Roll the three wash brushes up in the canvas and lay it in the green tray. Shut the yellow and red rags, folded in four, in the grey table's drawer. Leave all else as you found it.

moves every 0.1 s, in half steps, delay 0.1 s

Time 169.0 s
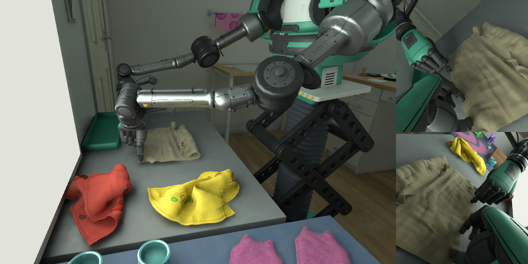C523 R447588448500600500534500406018t515524624i516570625m506544574r490540566l478539559e508521503 L458587412500600500526500403018t515477624i515430626m506456574r490460566l479461559e542526377

L502502499
hold
hold
Rt500502500i499499500 L500502500t500496500i499503500
R502500499t500505500i499497500 L501502502t500494500i500506500
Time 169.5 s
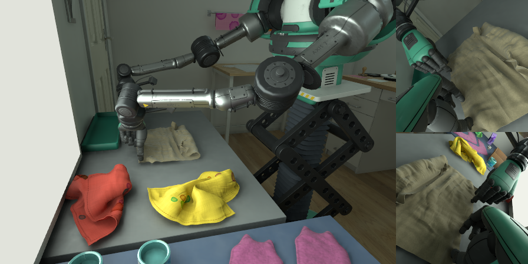C523 R447588448500600500534500406018t515524624i516570625m506544574r490540566l478539559e508521503 L458587412500600500526500403018t515477624i515430626m506456574r490460566l479461559e542526377

R503500496 L499502503
R502500495i500496500 L500502504t500495500i500507500
R502500495t500503500i500496500 L500502504t500496500i500506500
R502502495t500503500i500496500 L500502504t500496500i501506500
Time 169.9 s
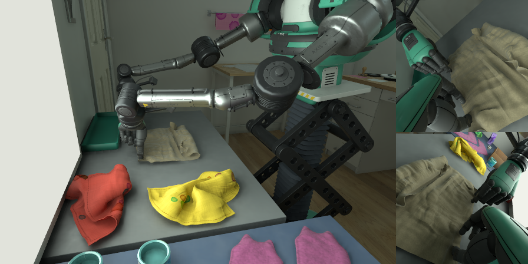C523 R447588447500600500534500406012t515528624i515567625m506544574r490540566l478539559e508521503 L458587413500600500526500403009t515470624i515436626m506456574r490460566l479461559e542526377

Rt500503500i500496500 L499502503t500496500i501507500
R501502497t500503500i501496500 L499502503t500496500i501507500
R502502495t500503500i501496500 L499502503t500495500i501507500
Rt500503500i501496500 L500502504t500495500i501507499
